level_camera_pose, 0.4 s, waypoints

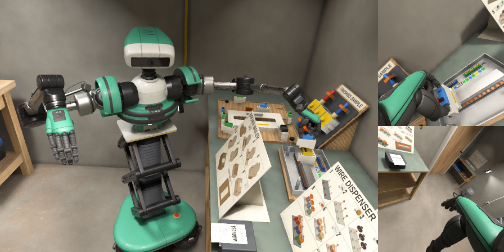R -366 517 744, 0 100 0, 46 0 -89, 96, tips 15 -12 123, 21 106 124, 4 106 125, -13 107 122, -28 104 102. L 552 639 1069, 0 100 -1, -99 0 16, 25, tips 15 -19 124, 15 -73 125, 6 -45 63, -10 -43 56, -22 -42 51. Base. Camera 826, 1 49 87, 100 -3 0
R408629436500600500546500411096t500500500i500500500m500500500r500500500l500500500 L638660517500600499401500516025t500500500i500500500m500500500r500500500l500500500 B500500500

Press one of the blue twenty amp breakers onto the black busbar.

L638660517500600499401500516010t502477494i503521494l501501501 B500500492
